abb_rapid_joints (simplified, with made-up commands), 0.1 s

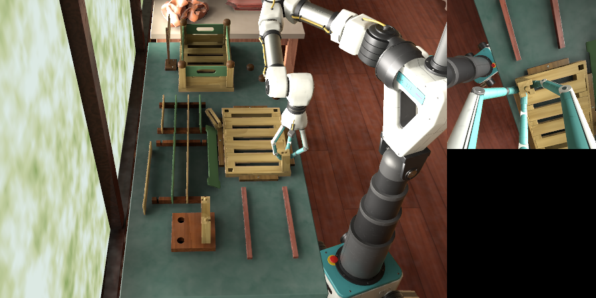R joints 97 67 -115 138 -104 75 -43, 277 -212 94, 2 1 -100, 43 -90 0, 16, tips 0 -10 194, 24 9 199, -1 7 192. Torso joints 409. Base. Camera 949 829 1328, -27 -65 -71, -93 36 2
MoveAbsJ [96.7,67.3,-115.0,138.0,-104.1,74.9,-43.3], v10, fine, tool0;
g_MoveTo 15.6;
Set_thumb [0.0,-10.1,194.4];
Set_index [23.8,8.9,198.6];
Set_middle [-1.0,7.0,192.3];
Set_torso [408.7];
Set_base [0.0,0.0,0.0];

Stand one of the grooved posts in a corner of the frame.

MoveAbsJ [95.6,67.1,-115.9,136.9,-104.6,74.0,-44.1], v50, fine, tool0;
g_MoveTo 19.7;
Set_thumb [0.0,9.7,187.6];
Set_index [-18.0,-10.9,181.5];
Set_middle [16.1,-8.9,183.0];
Set_torso [407.8];
Set_base [0.0,-0.1,0.0];
